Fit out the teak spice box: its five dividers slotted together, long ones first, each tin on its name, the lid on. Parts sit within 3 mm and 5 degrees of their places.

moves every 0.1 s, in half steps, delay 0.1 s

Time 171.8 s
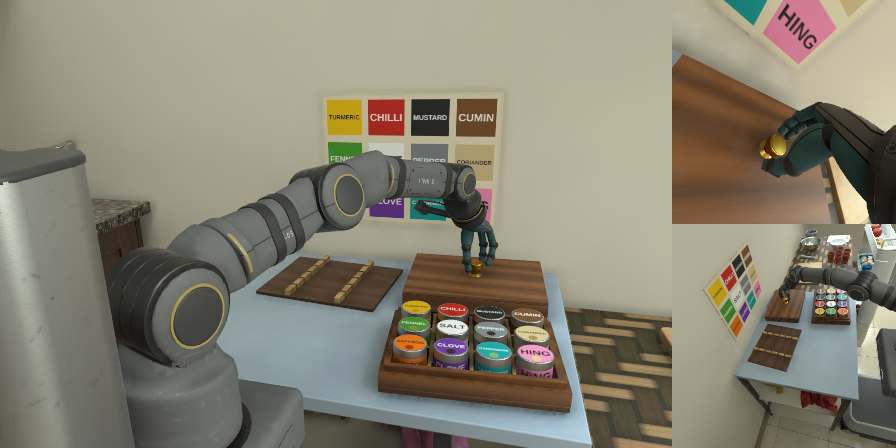C518 R564605502501600500574500567034t513516605i518562606m503563606e491550427

Rt501509500i500491500m500490500
Rt501512498i499486498
Rt502517496i499486497m500492498
Rt502522494i499484496m501491497
Rt502523493i499485496
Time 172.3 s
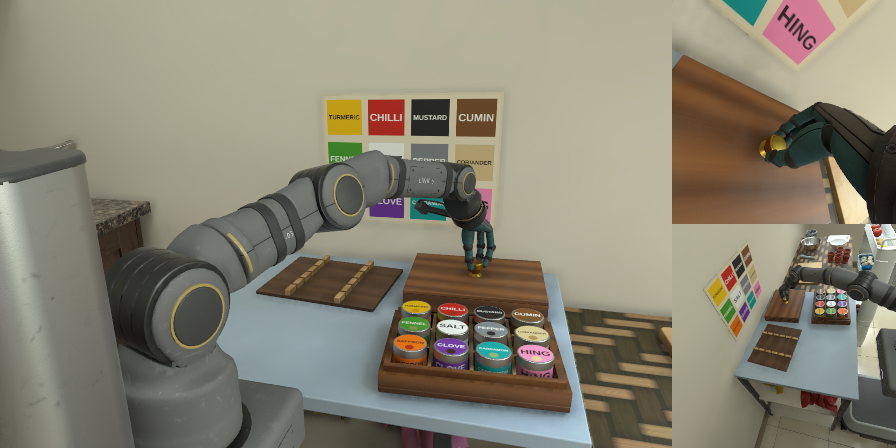C518 R564605502501600500574500567019t514523606i519556607m503554607e491550427

Rt502524492
Rt501525492
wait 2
R500488500
R500470500
R500440500
R501412498
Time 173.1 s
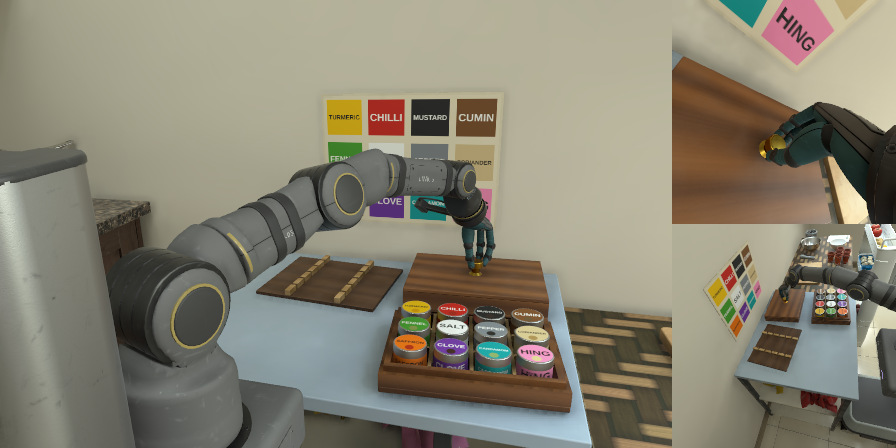C518 R564602502500600499574500567019t514524606i519557607m503554607e491549427

R496396483
R492400461
R481424429500498500500
R471454404
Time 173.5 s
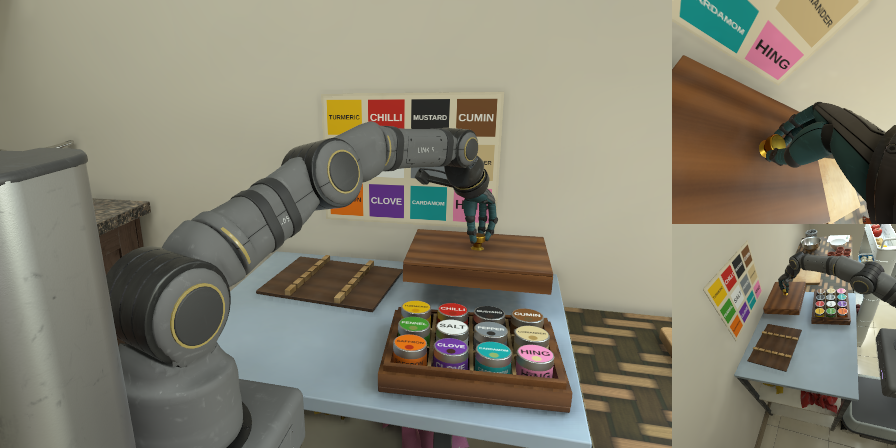C518 R563587497501600500574500567019t514524606i519557607m503554607e488536423

R464478383500496500500
R461490372
R461496366499496502500
R461498364
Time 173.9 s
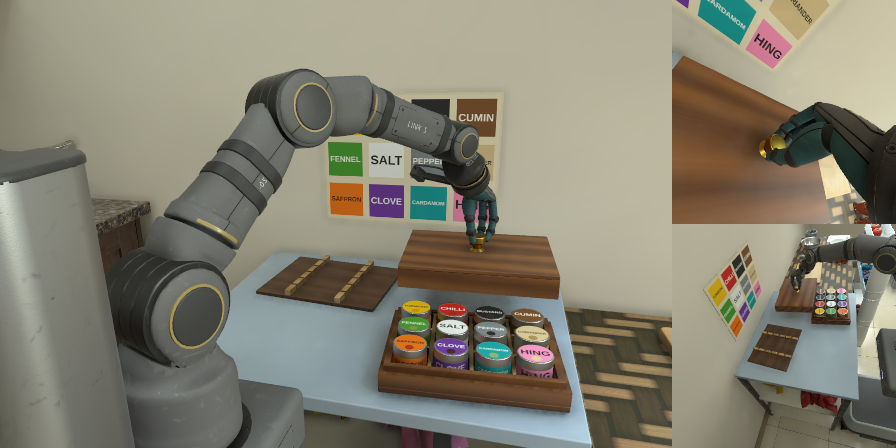C518 R557584477501600501573499569019t514524606i519557607m503554607e480515411

R461500366
R462500366498498501500
R462502368
R463504371498496501500
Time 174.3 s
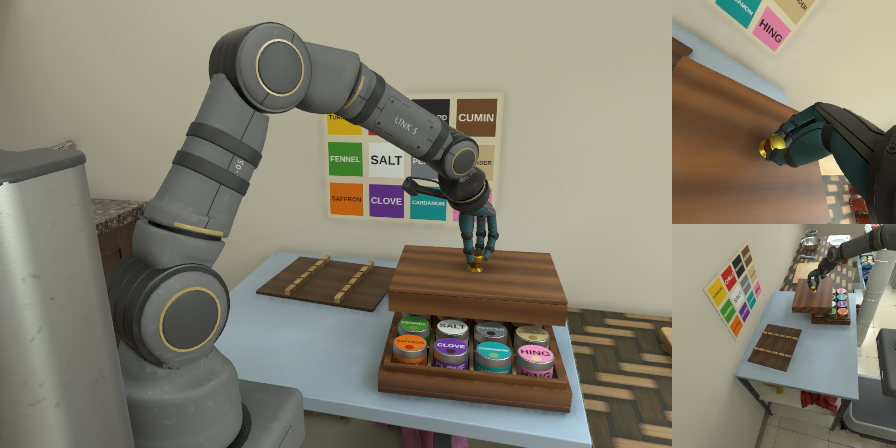C518 R550584455501600500572499570019t514524606i519557607m503554607e473505396

R468508386
R477508407
R485506440
R494502469
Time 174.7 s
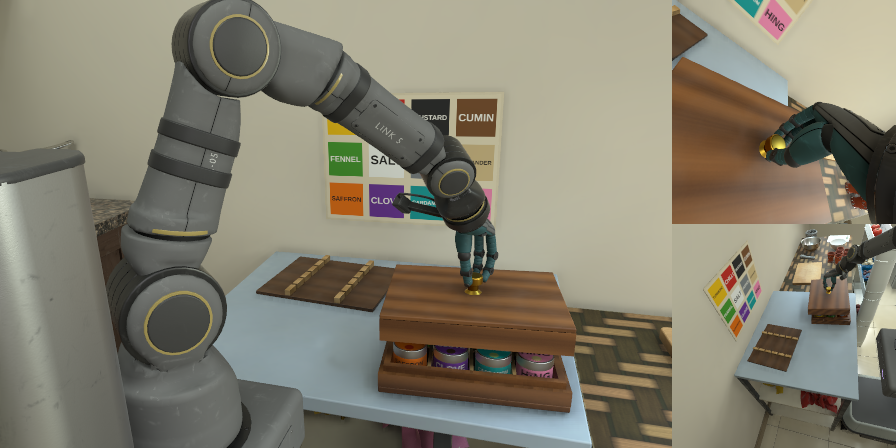C518 R546586439501600500571500571019t514524606i519557607m503554607e469501389

R499500489500500500500
hold
hold
R500498500
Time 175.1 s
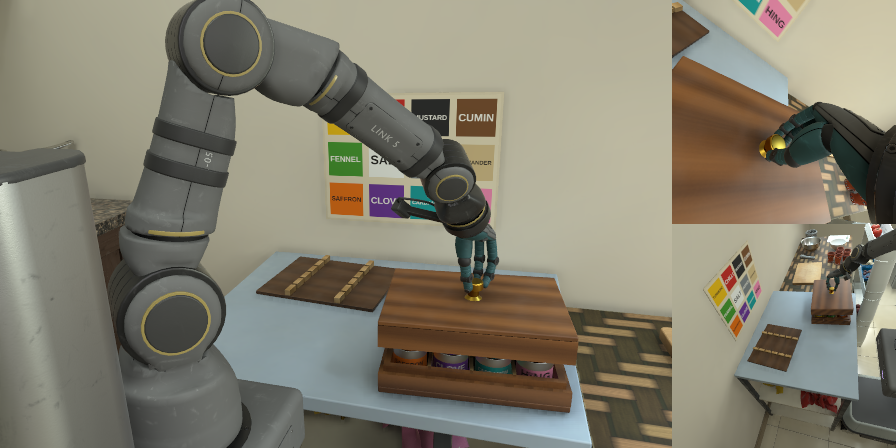C518 R545586437501600500571500571019t514524606i519557607m503554607e467500387

hold
R500500500
R501508498502500501500
R501518498
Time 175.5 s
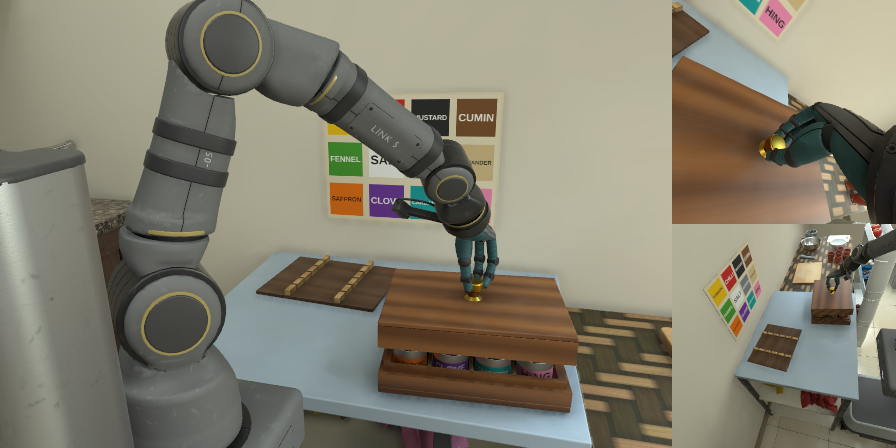C518 R545586437501600500571500571019t514524606i519557607m503554607e467500387

R501528498502500499500
R501532498502500499500
R500530500
R500524500
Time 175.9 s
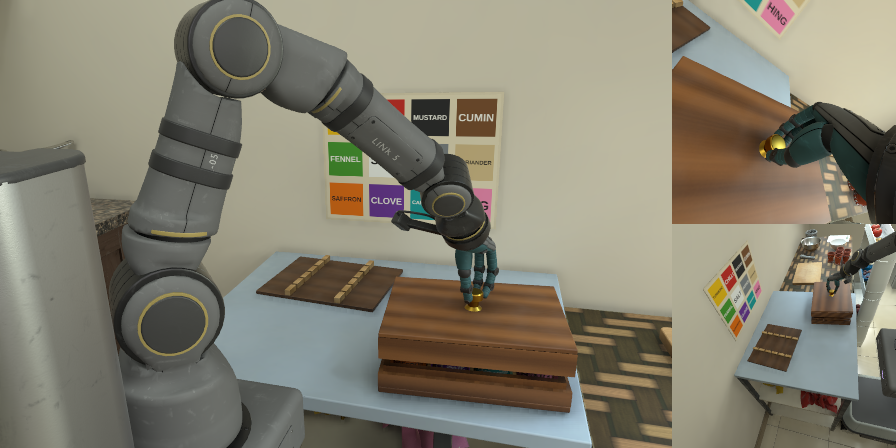C518 R545591437501600501571498571019t514524606i519557607m503554607e469501387

R500516500
R500514500
R500512500
R499512502
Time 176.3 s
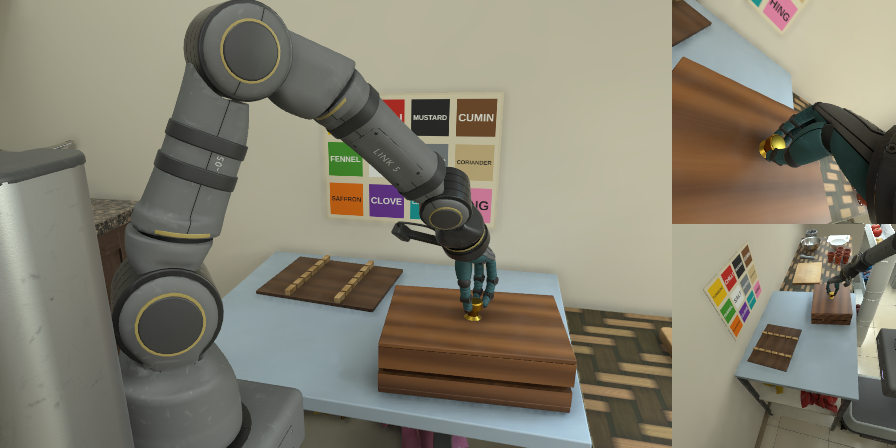C518 R545595436501600502571498571019t514524606i519557607m503554607e472502387

R499510502
R500508500
hold
hold
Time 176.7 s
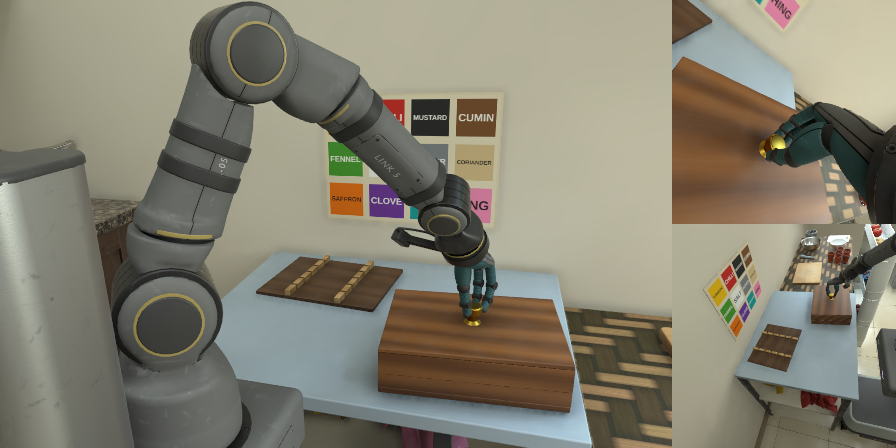C518 R545596437501600502571498571019t514524606i519557607m503554607e473502387

hold
R500500500t498504498i499487496m500492497
R500504500t499502500i499494499m500497499
Rt500501500i500501500m500501500
Rt500501500i500503500m500503500
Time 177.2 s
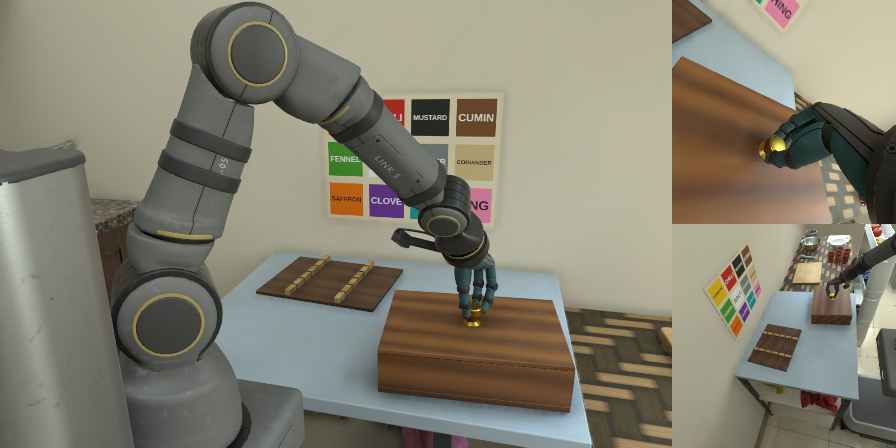C518 R545597437501600502571498571021t513521606i519556607m503553607e473502387

Rt501501499i500503500m500503500
R499498502t501499500i500503500m500503500
R499476502t500497500i500505500m500504500
R499452502t500493499i499506499m500507499
